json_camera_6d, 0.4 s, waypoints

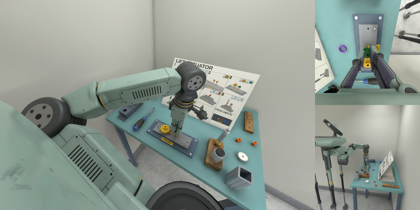R 90 99 468, -1 73 68, -54 58 -62, 15. Base. Camera 486, 0 -73 -68
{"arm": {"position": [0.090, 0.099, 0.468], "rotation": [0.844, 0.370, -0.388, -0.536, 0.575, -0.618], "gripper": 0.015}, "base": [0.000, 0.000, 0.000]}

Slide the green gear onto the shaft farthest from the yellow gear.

{"arm": {"position": [0.090, 0.106, 0.471], "rotation": [0.844, 0.367, -0.391, -0.536, 0.573, -0.620], "gripper": 0.000}, "base": [0.000, 0.000, 0.000]}
